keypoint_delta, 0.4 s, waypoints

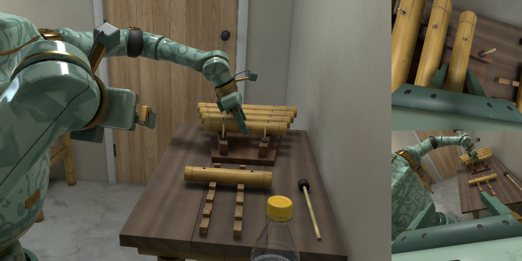R -127 186 558, 6 44 90, 99 9 -11, 110. L 153 408 1119, 44 89 -7, -14 0 -99, 46. Base. Camera 1287, 0 35 94, 100 0 0

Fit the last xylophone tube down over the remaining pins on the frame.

R500500500 L493439478 B500500500
